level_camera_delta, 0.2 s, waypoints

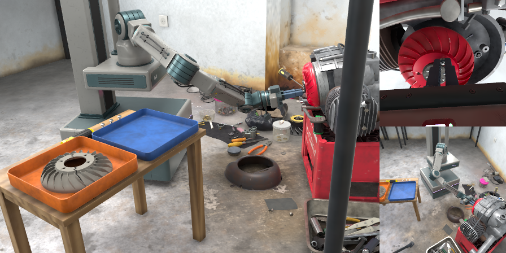R 413 581 1546, 98 -19 -11, 11 -6 99, 8. Base. Camera 952, -2 42 91, 100 6 0

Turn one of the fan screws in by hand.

R500500500500500500514 B500500500
